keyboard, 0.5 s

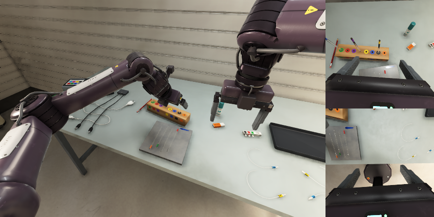R 213 299 317, 0 100 0, 95 0 -30, 110. L 51 382 533, 37 76 54, 83 0 -57, 110. Camera 1354, 0 62 78, 100 0 0

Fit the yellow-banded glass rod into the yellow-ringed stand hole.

L> d10 f19 w18 q1 x54
